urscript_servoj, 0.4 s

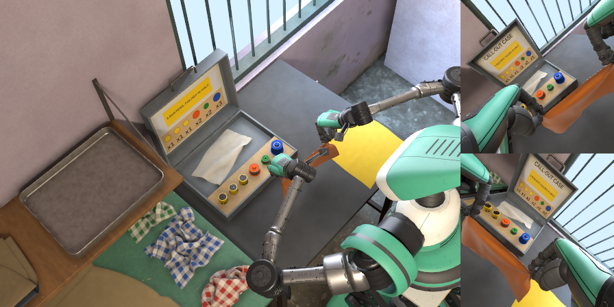R joints 89 57 -81 126 -127 73 -115, 487 -116 195, 2 5 -100, 99 15 3, 0, tips 14 37 123, 25 44 124, 3 45 122, -10 43 56, -22 42 51. L joints 71 46 -63 124 44 -84 62, 490 79 193, 3 -6 -100, -99 15 -4, 0, tips 14 -41 122, 25 -47 125, 6 -52 121, -10 -43 56, -22 -41 51. Torso joints 219. Base. Camera -149 761 1751, 45 -33 -83, -70 -71 -10
servoj([1.5502, 0.9980, -1.4120, 2.2058, -2.2168, 1.2742, -2.0040]) # right
rq_move(255) # right
set_thumb([0.014, 0.037, 0.123]) # right
set_index([0.025, 0.044, 0.124]) # right
set_middle([0.003, 0.045, 0.122]) # right
set_ring([-0.010, 0.043, 0.056]) # right
set_little([-0.022, 0.042, 0.051]) # right
servoj([1.2448, 0.8069, -1.1078, 2.1665, 0.7711, -1.4621, 1.0758]) # left
rq_move(255) # left
set_thumb([0.014, -0.041, 0.122]) # left
set_index([0.025, -0.047, 0.125]) # left
set_middle([0.006, -0.052, 0.121]) # left
set_ring([-0.010, -0.043, 0.056]) # left
set_little([-0.022, -0.041, 0.051]) # left
set_torso([0.219])
set_base([0.000, 0.000, 0.0000])

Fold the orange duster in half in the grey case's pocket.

servoj([1.5502, 0.9986, -1.4119, 2.2057, -2.2165, 1.2736, -2.0052]) # right
set_thumb([0.018, 0.060, 0.113]) # right
set_index([0.019, 0.034, 0.119]) # right
set_middle([0.005, 0.039, 0.118]) # right
set_ring([-0.010, 0.044, 0.055]) # right
set_little([-0.021, 0.042, 0.051]) # right
servoj([1.2447, 0.8073, -1.1075, 2.1663, 0.7714, -1.4618, 1.0750]) # left
set_thumb([0.018, -0.060, 0.113]) # left
set_index([0.019, -0.034, 0.118]) # left
set_middle([0.006, -0.048, 0.119]) # left
set_ring([-0.011, -0.043, 0.056]) # left
set_little([-0.021, -0.041, 0.051]) # left
